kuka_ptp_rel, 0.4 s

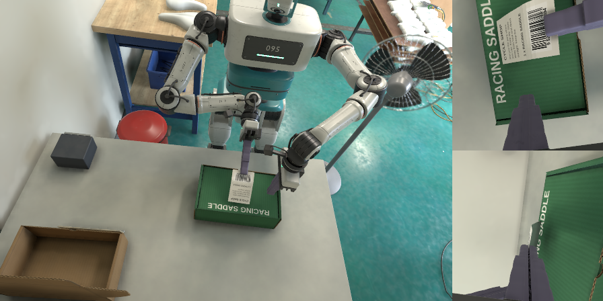R joints 62 24 -90 123 -5 -103 0, 513 -60 980, 91 -5 -41, -41 2 -91, 0. L joints 100 11 -107 64 -72 75 -43, 570 38 962, 4 -11 -99, -100 5 -4, 0. Torso joints 387. Base. Camera 1002 -205 1781, -58 8 -81, -3 99 12

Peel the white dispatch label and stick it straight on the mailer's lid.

R: PTP_REL {A1 -0.73, A2 0.53, A3 -0.26, A4 0.00, A5 -0.25, A6 1.03, A7 0.41}
R: GRIP(0.0)
L: PTP_REL {A1 0.01, A2 -0.05, A3 0.00, A4 -0.02, A5 0.00, A6 0.02, A7 0.03}
